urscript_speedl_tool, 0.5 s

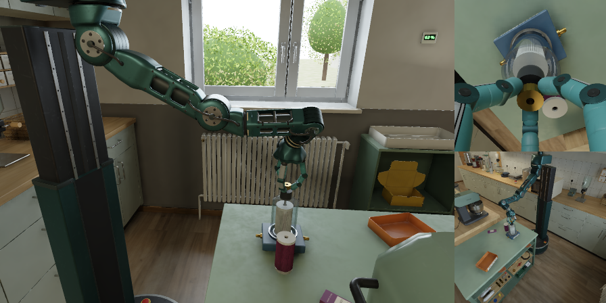R 194 421 799, -1 100 0, 44 1 -90, 22, tips 0 -18 151, 16 9 151, -18 10 151. Base. Camera 640, 0 35 94, 100 0 0

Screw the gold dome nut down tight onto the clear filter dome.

speedl(in_tool([0.000, -0.001, 0.002, -0.01, 0.01, 2.15]), a=5)
rq_move(243)
set_thumb([0.000, 0.010, -0.007])
set_index([-0.012, -0.008, -0.011])
set_middle([0.012, -0.008, -0.011])
set_base([0.000, 0.000, 0.000])
